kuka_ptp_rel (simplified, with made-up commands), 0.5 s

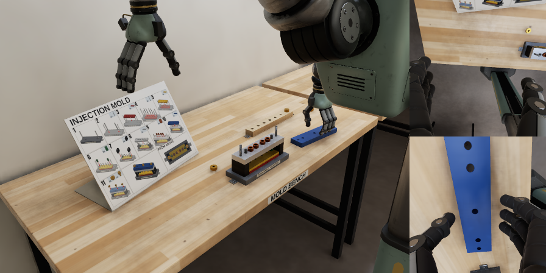R joints 84 69 -120 113 -58 -14 -41, 379 -371 50, -2 1 -100, -99 15 2, 66, tips 0 -43 145, 23 40 147, 0 40 147, -23 40 147. L joints -16 136 23 119 -65 37 -126, 438 349 413, 0 0 -100, 0 -100 0, 126, tips 0 76 145, 23 -74 147, 0 -74 147, -23 -74 147. Torso joints 877. Base. Camera -247 810 655, 66 -60 -45, -69 -73 -4

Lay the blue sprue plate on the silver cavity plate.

R: PTP_REL {A1 -2.49, A2 -2.21, A3 -0.30, A4 -2.52, A5 2.16, A6 -0.71, A7 -0.41}
R: GRIP(66.3)
